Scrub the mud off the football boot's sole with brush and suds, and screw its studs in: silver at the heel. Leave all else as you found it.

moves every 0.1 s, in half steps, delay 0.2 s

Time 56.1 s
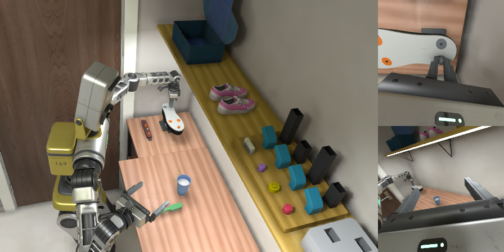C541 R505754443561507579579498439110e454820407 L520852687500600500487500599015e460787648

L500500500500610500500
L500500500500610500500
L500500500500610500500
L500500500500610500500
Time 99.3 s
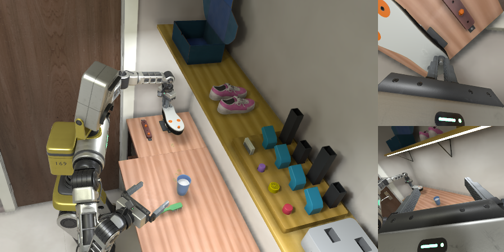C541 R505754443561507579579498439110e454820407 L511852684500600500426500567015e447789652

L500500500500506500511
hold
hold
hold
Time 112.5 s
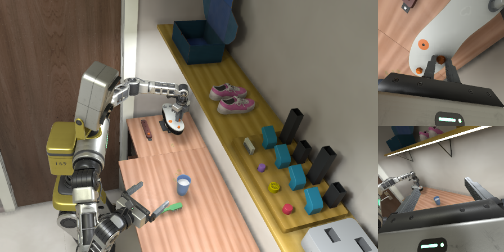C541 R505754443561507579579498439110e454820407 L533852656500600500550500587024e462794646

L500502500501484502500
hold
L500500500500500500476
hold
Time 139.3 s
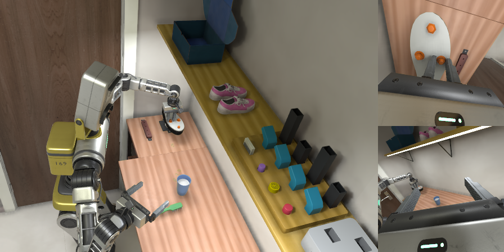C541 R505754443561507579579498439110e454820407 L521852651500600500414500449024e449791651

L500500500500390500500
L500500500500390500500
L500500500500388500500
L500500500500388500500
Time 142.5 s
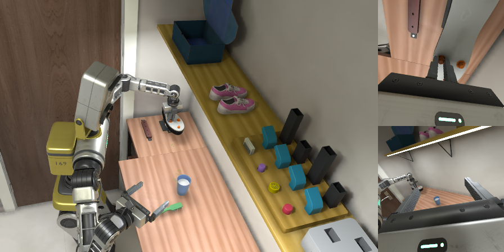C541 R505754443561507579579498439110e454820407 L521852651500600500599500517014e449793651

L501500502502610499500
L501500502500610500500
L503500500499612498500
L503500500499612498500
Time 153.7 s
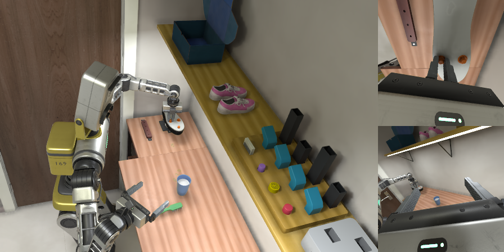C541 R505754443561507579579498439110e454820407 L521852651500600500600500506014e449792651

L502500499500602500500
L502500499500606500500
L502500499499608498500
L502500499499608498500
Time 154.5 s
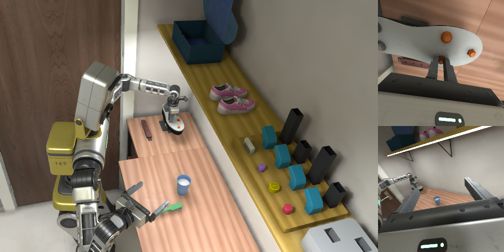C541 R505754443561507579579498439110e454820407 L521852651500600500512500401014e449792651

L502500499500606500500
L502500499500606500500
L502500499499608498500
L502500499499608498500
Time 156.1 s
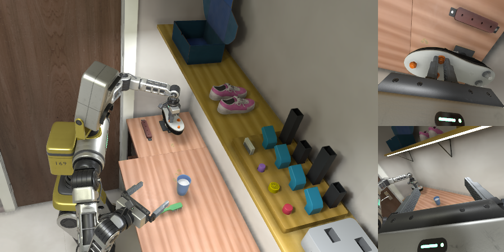C541 R505754443561507579579498439110e454820407 L521852651500600500462500592015e449791651

L499500498500508500511
hold
hold
hold
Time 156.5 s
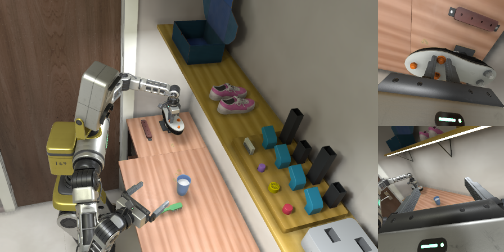C541 R505754443561507579579498438110e454820407 L521852651500600500464500593026e449791651

L501498502
L501484502
L500468497499500498500
L494456479500498490500
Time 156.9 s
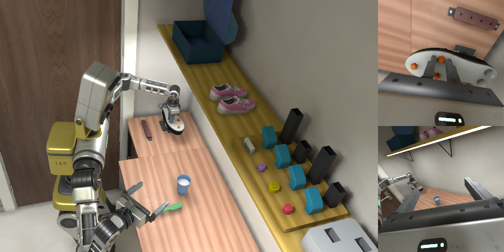C541 R505754443561507579579498439110e454820407 L521851651500600500465500594026e449790651

L489450458500498480500
L483454438499498468500
L480462423498498461500
L479468421498496461500
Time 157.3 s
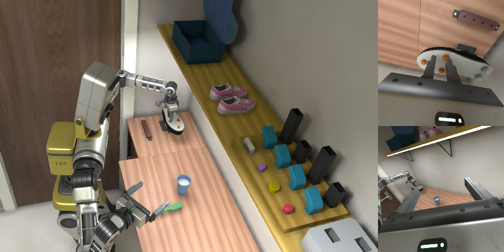C541 R505754443561507579579498439110e454820407 L519841643515599500465505593026e440786654

L481472427499496466500
L487478445498498474500
L491486464498500484500
L495494484
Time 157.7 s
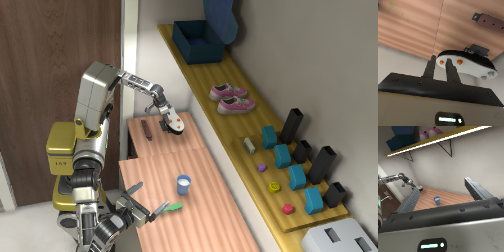C541 R505754442561507579579498439110e454820407 L515835628539592501465514593026e427781655

L499498496499502498500
hold
L501500502500500500500
hold
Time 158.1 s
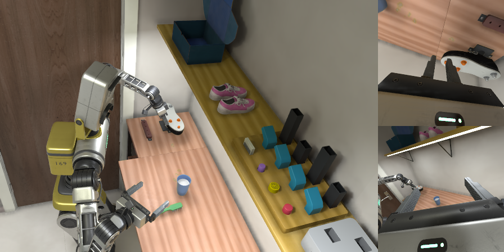C541 R505754443561507579579498439110e454820407 L514834625542591500466516593026e425780654

L500502500
hold
hold
hold
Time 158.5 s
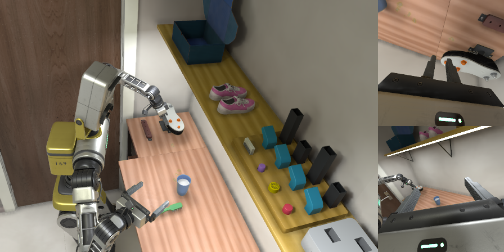C541 R505754443561507579579498439110e454820407 L514834625542591500466516593026e425780654

hold
hold
hold
hold
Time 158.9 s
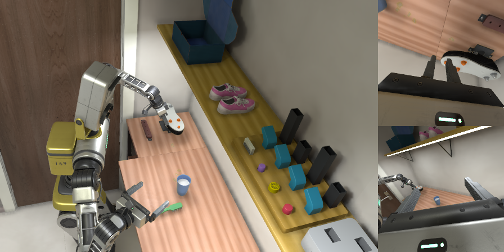C541 R505754443561507579579498439110e454820407 L514834625542591500466516593026e425780654

hold
hold
hold
hold
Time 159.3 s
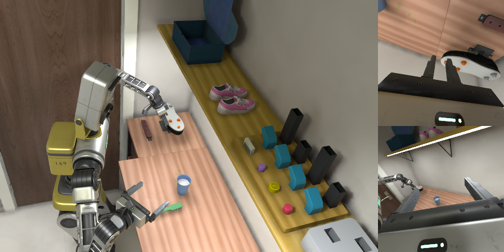C541 R505754443561507579579498439110e454820407 L514834625542591500466516593026e425780654

hold
hold
hold
hold
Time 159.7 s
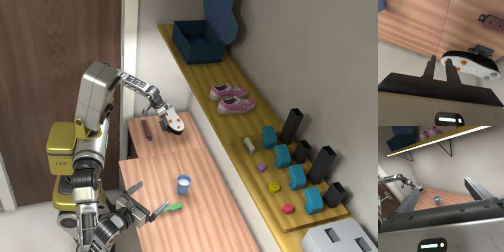C541 R505754443561507579579498439110e454820407 L514834625542591500466516593026e425780654

done
